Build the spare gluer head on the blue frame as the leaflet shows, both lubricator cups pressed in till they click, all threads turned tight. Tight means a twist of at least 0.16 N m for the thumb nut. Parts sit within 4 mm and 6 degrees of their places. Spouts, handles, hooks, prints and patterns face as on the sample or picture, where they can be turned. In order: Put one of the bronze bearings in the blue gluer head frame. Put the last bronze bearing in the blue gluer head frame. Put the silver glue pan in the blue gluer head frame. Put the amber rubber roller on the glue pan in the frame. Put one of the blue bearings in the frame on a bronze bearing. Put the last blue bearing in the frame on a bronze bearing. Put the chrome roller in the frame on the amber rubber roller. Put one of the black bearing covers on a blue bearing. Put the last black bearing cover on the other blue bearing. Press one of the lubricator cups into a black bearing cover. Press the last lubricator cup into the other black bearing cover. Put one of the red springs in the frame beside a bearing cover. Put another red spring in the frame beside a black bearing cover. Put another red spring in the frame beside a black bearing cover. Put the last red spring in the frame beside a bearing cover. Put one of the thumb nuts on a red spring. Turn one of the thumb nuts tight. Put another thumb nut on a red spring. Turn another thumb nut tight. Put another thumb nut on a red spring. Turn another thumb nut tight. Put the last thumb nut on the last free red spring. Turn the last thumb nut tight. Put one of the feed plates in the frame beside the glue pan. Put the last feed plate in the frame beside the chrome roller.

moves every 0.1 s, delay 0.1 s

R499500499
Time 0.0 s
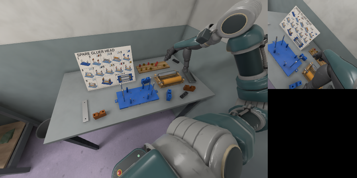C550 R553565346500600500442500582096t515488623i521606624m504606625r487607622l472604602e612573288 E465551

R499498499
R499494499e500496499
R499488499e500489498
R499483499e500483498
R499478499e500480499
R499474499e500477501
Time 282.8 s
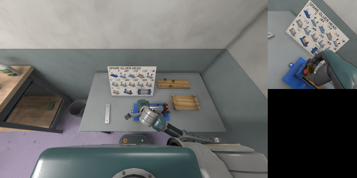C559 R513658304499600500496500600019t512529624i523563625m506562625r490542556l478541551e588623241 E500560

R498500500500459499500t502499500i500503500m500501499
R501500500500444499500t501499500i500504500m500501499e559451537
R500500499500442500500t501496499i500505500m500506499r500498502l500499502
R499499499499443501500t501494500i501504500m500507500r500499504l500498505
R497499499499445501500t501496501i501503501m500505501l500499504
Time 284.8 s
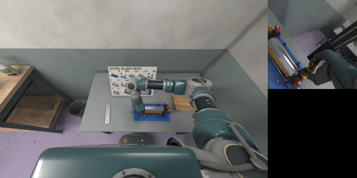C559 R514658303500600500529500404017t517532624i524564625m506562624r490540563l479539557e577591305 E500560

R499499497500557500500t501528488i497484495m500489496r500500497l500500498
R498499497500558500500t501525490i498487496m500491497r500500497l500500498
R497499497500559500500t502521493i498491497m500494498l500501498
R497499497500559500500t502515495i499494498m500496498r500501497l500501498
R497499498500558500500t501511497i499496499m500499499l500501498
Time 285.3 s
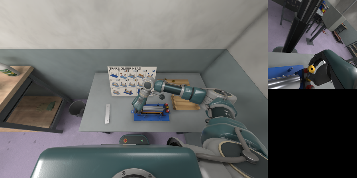C559 R513658303501600500434501425017t515530624i523563625m506562624r490540559l479540553e595593291 E500560

R497500498500557501500t501508498i500497499m501500500
R497499498500556501500t501509498r499501499l500501499e525504456
R497499498500554501500t502514496i499495499m500497499e516514452
R497500499501551500500t503517495i499494498m500495498r500502499
R497500499501551500500
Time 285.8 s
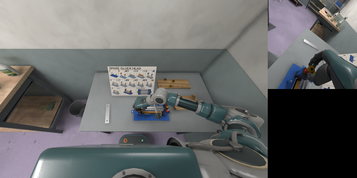C559 R513658303501600499401501514019t514529624i524563625m506563624r490541557l478541551e609595270 E500560

R496500499501552500500t504518495i499493498m500494498
R497500499501555500500t504520494i499493498m499493498
R497499500501558500500t505521493i499493498
R498499500501559500500t503514497i499495499m500495499
R498500500501559500500t501503500i500499500m501499500
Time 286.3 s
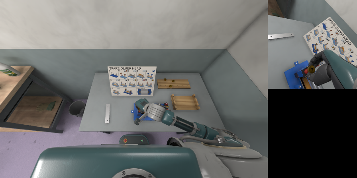C559 R513658303500600499454501589018t515530624i524562625m506563624r490543556l478541551e602612250 E500560

R498500500501553499500t500499500i500501500m501501500
R499500499501533499500t500499500i500502500m500502500
Rt500498499m500501499
Rt500497500i500503500m500501499
Rt500494500i500506500m500505500r500499502l500499501
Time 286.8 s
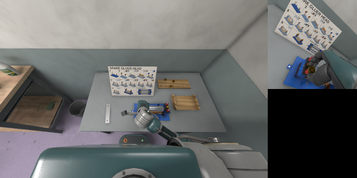C559 R513658304499600500511500599023t514527624i524564625m507566625r490543556l478541551e581628237 E500560

Rm500506500r500497503l501497503
Rt501497500i500504501m500504501r500498506l501498505
R498499500r500499504
R498499500500484500500i500501500l500499503
R498500500500461500500r500500502l500500502
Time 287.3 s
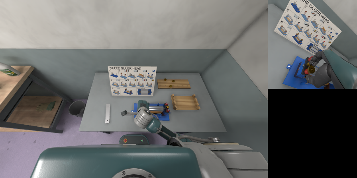C559 R513658304500600500509500600034t515522624i524571626m507572625r490540562l479539556e581628237 E500560

R500500500500446500500i500501500
R500499500500442500500r500500502l500500502
R498499499499442501500r500500502
R498499499499444501500l500500501
R499498500500446501500r500500502
